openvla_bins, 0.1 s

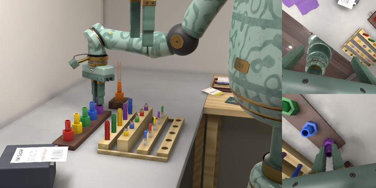R -143 20 1289, -2 96 28, -72 -21 67, 14. L 0 -116 766, -2 96 27, -21 -27 94, 110. Base. Camera 1238, 2 -96 -28

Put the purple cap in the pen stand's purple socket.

128 128 128 128 128 128 58 128 128 128 128 128 128 255 128 128 128
